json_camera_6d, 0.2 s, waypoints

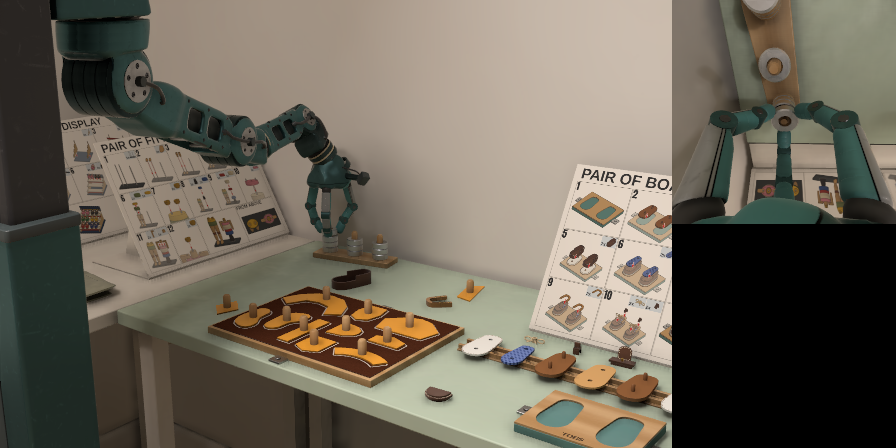R -13 8 1946, 1 97 26, -93 11 -36, 28, tips 0 -21 152, 20 12 152, -20 11 152. Base. Camera 1349, -1 -96 -27
{"arm": {"position": [-0.013, 0.008, 1.946], "rotation": [0.374, 0.236, -0.897, -0.927, 0.106, -0.359], "gripper": 0.028, "thumb": [0.000, -0.021, 0.152], "index": [0.020, 0.012, 0.152], "middle": [-0.020, 0.011, 0.152]}, "base": [0.000, 0.000, 0.000]}

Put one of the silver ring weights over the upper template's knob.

{"arm": {"position": [-0.014, -0.011, 1.938], "rotation": [0.374, 0.237, -0.897, -0.927, 0.107, -0.359], "gripper": 0.013, "thumb": [0.000, -0.009, 0.147], "index": [0.007, 0.004, 0.145], "middle": [-0.006, 0.004, 0.146]}, "base": [0.000, 0.000, 0.000]}
